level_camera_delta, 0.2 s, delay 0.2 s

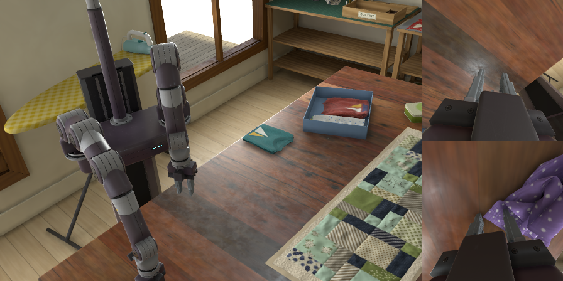R -293 1200 864, -2 100 -5, -51 -6 -86, 44. L -180 1003 1164, 0 100 -1, -96 0 28, 35. Base. Camera 1214, -5 56 83, 100 9 0

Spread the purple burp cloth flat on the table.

R498501496500500500491 L500500500 B500500500
